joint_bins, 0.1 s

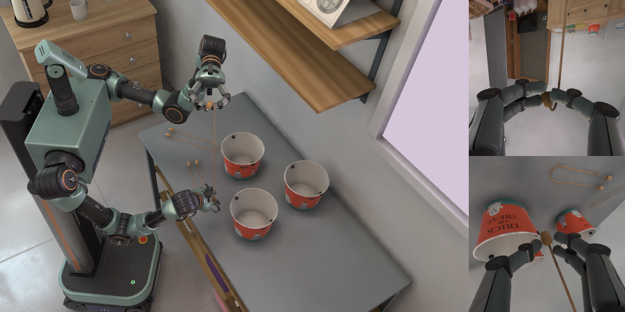R joints 24 -2 114 37 -109 -102, 543 -87 211, 34 61 -72, -62 72 31, 16, tips 0 -16 146, 12 18 146, -12 16 146. L joints 79 -14 83 70 -97 -108, 524 -84 663, 7 -98 -18, 100 7 0, 6, tips 0 13 130, 12 -8 130, -12 -13 131. Torso joints 696. Base. Camera 637 -1000 1576, -2 63 -77, 100 8 4

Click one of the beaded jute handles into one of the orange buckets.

128 128 128 128 128 128 16 128 129 128 128 127 128 128 127 128 128 128 128 128 128 128 0 128 128 128 128 128 128 128 128 128 128 128 128 128
